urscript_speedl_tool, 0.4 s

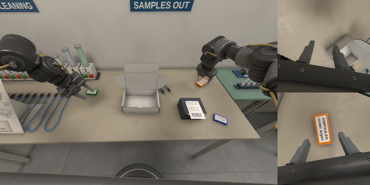R 463 514 578, 35 90 26, 60 0 -80, 70. L -265 428 359, 31 92 24, 69 -39 61, 45. Base. Head 2 49. Camera 594, 0 76 65, 100 0 0

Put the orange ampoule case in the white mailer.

speedl(in_tool([-0.005, -0.004, 0.147, -0.05, 0.00, 0.11]), a=5) # right
rq_move(92) # right
speedl(in_tool([0.000, 0.000, 0.000, 0.00, 0.00, 0.00]), a=5) # left
rq_move(151) # left
set_base([0.000, 0.000, 0.000])
set_head([0.00, 0.00])
